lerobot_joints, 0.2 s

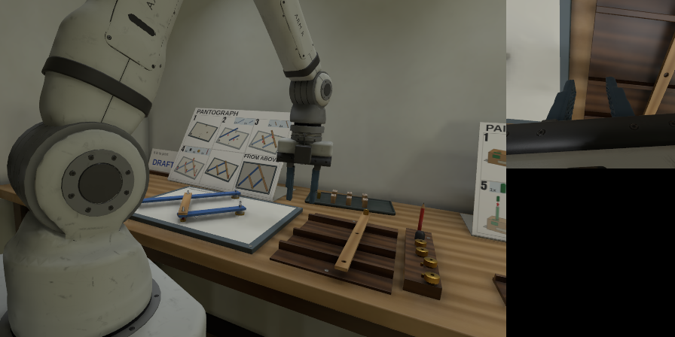R joints -3 17 121 1 43 -29, 487 22 866, 0 1 -100, 51 -86 -1, 38. Torso joints 394. Camera -25 -360 1038, 68 71 -18, 73 -68 5
{"j1.pos": -2.7, "j2.pos": 16.5, "j3.pos": 120.9, "j4.pos": 0.6, "j5.pos": 42.7, "j6.pos": -28.5, "grip.pos": 35, "t1.pos": 393.7}

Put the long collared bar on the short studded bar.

{"j1.pos": 3.6, "j2.pos": 20.8, "j3.pos": 114.6, "j4.pos": -0.1, "j5.pos": 44.9, "j6.pos": -29.3, "grip.pos": 35, "t1.pos": 393.7}
